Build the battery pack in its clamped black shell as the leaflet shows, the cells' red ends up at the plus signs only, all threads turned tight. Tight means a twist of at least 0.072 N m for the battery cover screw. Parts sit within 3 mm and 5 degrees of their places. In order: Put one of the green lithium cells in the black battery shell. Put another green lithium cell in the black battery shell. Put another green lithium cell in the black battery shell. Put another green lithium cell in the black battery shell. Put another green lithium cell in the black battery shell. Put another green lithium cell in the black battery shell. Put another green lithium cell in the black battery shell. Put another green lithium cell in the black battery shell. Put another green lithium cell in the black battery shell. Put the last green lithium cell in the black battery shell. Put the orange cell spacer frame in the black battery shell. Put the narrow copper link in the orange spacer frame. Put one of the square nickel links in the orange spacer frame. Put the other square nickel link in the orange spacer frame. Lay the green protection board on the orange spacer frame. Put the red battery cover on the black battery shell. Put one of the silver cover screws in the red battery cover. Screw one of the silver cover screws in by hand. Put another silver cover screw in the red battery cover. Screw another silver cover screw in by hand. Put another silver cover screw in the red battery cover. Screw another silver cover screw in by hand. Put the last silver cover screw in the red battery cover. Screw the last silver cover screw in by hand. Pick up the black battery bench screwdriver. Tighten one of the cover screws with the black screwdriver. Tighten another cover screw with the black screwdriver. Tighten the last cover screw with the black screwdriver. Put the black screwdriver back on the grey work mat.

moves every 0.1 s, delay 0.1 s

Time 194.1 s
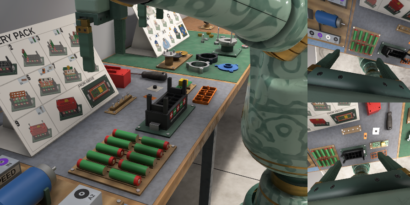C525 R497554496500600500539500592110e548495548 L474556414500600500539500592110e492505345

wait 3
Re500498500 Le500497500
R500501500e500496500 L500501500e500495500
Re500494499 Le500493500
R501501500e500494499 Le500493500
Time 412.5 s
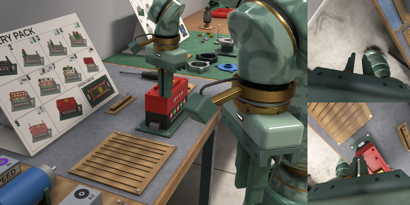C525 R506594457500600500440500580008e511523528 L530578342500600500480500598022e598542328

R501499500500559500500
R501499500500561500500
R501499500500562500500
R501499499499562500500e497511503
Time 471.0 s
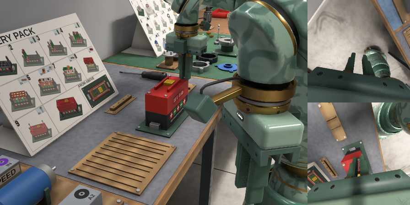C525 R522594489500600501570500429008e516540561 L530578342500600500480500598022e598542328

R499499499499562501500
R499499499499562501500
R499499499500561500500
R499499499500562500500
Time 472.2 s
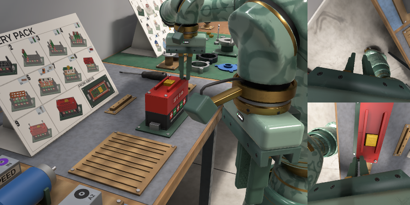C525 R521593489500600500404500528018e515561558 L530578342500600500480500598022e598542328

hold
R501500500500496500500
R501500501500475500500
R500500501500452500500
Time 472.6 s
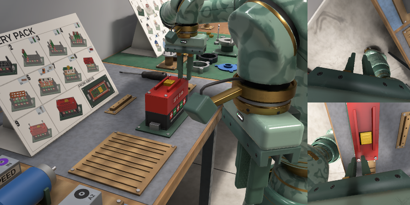C525 R521593489500600500405500531015e515561558 L530578342500600500480500598022e598542328

R500499500500440500500
R500499500500439500500
R501499500500439500500
R501500500499438500500e500486503
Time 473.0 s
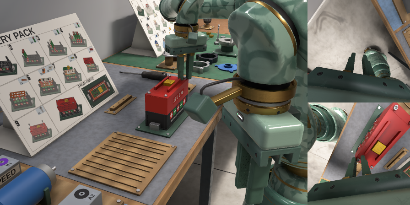C525 R521594489500600500416500446015e515551560 L530578341500600500480500598022e598542328

R500499500499438500500
R500499500500438500500
R500499500500438500500
R501500500500438500500
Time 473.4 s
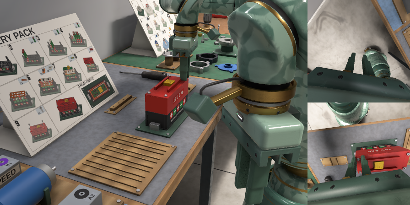C525 R521593489500600500479500402015e515547561 L530578342500600500480500598022e598543328

R501500501500439500500
R501500501500439500500
R500499500499439500500
R500499500499438500500
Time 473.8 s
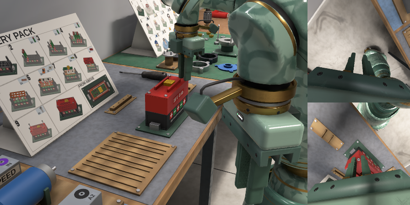C525 R522594489500600500572500430015e516538561 L530578342500600500480500598022e598543328

R500499500500438500500
R501499500500438500500
R500499500500439500500
R500500500500439500500
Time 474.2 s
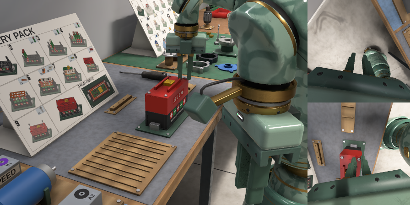C525 R522594489500600500599500513015e517533561 L530578341500600500480500598022e598543328

R500500500500438500500
R501499500500438500500
R501499500500438500500
R500500500500438500500
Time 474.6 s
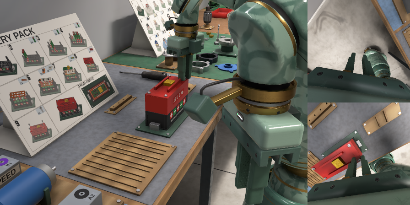C525 R522594489500600500552500585015e518528561 L530578342500600500480500598022e598543328

R500500501500438500500
R500499501500438500500
R501499500500438500500
R501499500500443500500
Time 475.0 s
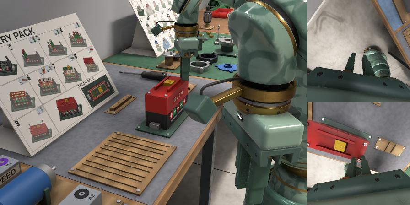C525 R521594489500600500466500594015e518524560 L530578342500600500480500598022e598543328

R501499500500463500500
hold
R500500500
hold
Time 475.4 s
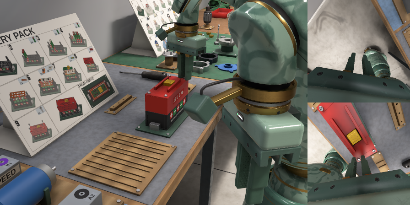C525 R522594489500600500429500570015e519523560 L530578342500600500480500598022e598543328

hold
hold
R500499500500500500485
hold
hold
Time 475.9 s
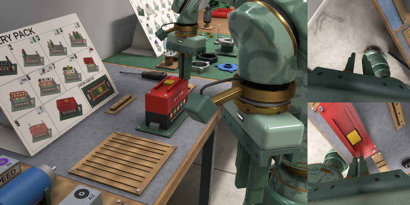C525 R522594489500600500429500571008e519523560 L530578342500600500480500598022e598543328

hold
R501499500500513501500
R500499500500537501500
R500499500500555500500
R501500500500561500500
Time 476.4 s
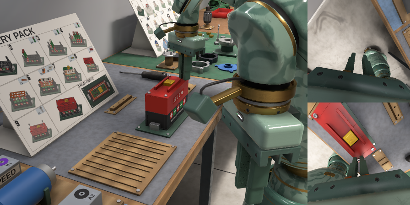C525 R521594489500600500448500585008e518524560 L530578342500600500480500598022e598543328

R501500500500562500500
R501500500499562500500
R501500499499562500500
R501500499499561500500
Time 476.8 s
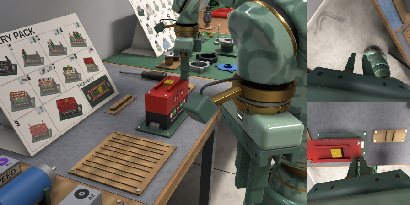C525 R521594489500600500544500590008e517529561 L530578342500600500480500598022e598543328

R501500499499561500500
R501499499499562500500
R500499499500562500500
R500499498500562500500
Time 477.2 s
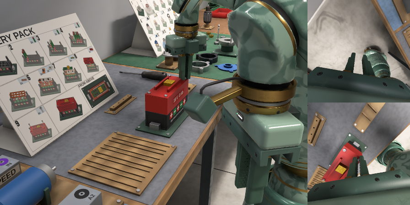C525 R522594490500600500598500522008e517534561 L530578342500600500480500598022e598543328

R500499498499562500500
R500499498499561501500
R500499498500561501500
R499499499500562501500
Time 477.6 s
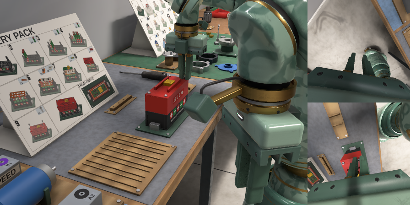C525 R522594489500600500585500447008e516538561 L530578342500600500480500598022e598543328

R499499499499562501500
R499499499499562501500
R499499499500562500500
R499499499500562500500
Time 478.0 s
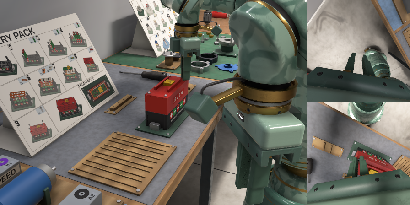C525 R522594489500600500500500400008e515545561 L530578342500600500480500598022e598543328

R499499499500562501500
R499499500500562501500
R499499500500562501500e500520496
R499499500500561500500
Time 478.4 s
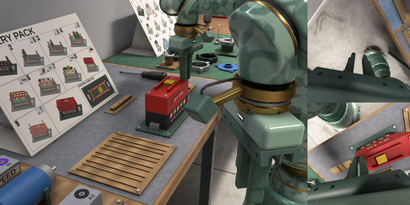C525 R522594489500600500422500438008e515553560 L530578341500600500480500598022e598543328

R499499500500561500500
R500499500500562500500
R500499500500549500500
R500499500500525500500
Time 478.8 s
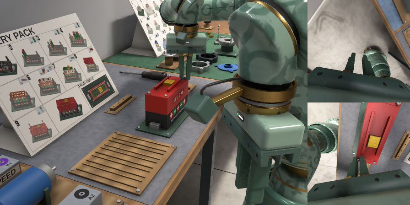C525 R521594489500600500401500511008e515559558 L530578341500600500480500598022e598542328

hold
hold
R500499500500499500512
hold
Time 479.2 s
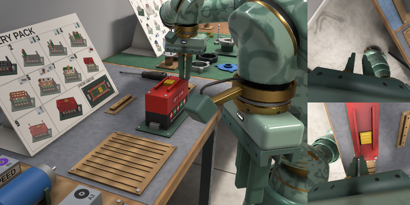C525 R521594489500600500406500533008e515560558 L530578342500600500480500598022e598542328

hold
hold
R501498501
R501490501
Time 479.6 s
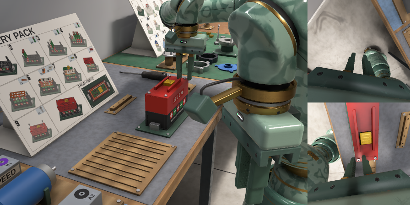C525 R521593489500600500405500532020e515560558 L530578342500600500480500598022e598542328

R500480502
R496474511
R492473523
R485479540
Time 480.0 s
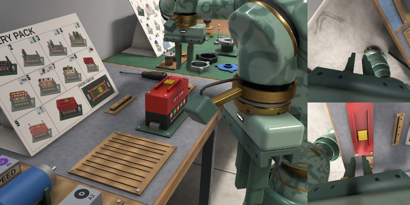C525 R520585492500600500405500532020e515555559 L530578341500600500480500598022e598542328

R481485552
R480489553
R483491547
R488494533
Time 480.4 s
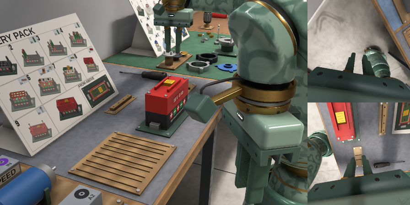C525 R512579512500600500405500532020e526549577 L530578342500600500480500598022e598542328

R493497521
R496498510
hold
hold
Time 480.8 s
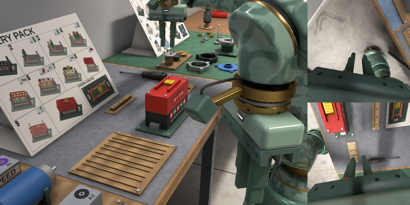C525 R509578520500600500405500532020e532546584 L530578342500600500480500598022e598542328

hold
B498499495
B492496481
B484493464
B480491455
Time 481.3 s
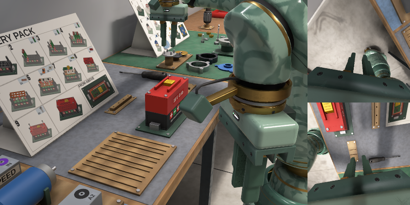C525 R513578524501600501406500535020e542546590 L527578345500600500484500599022e593543331

B482492459
B489495475
R499500498500500500500
hold
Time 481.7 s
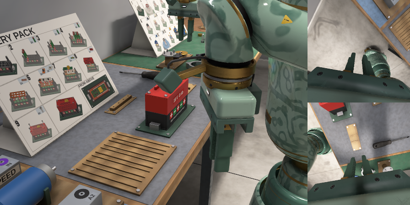C525 R526578537500600500410500544020e557546598 L522577358500600500493500600022e588542335

hold
hold
hold
hold
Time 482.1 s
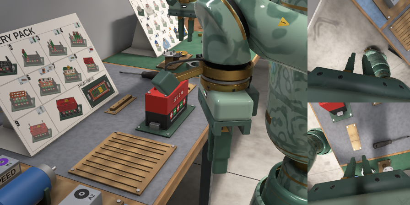C525 R525578537500600500410500544020e557546598 L522578358500600500493500600022e588542335

R499500500500499500522
R494501504500494500500
R487503509500486500500
R475506517500474500500
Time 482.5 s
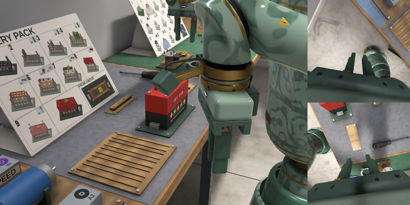C525 R523578538500600500408500539042e557546598 L522578357500600500493500600022e588542335

R466509522500464500500
R460510526500459501500
R460512526500457501500
R463517525500457501500
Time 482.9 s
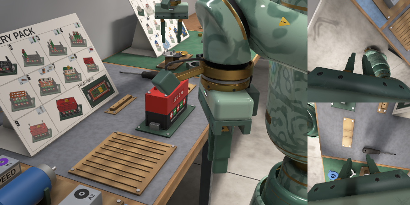C525 R509582547501600500401501488042e557543598 L522578357500600500493500600022e588542335

R466523522500456501500
R471531519500456501500
R476537516500458501500
R482537512500463501500
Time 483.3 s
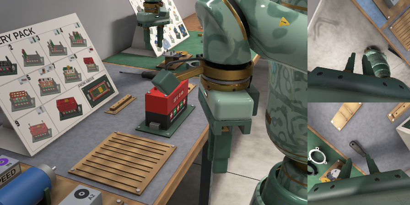C525 R495593555501600500427500432042e554546596 L522578357500600500493500600022e588542335

R486533509500469501500
R492526506500480502500
R496519503500491501500
R500510500500497501500
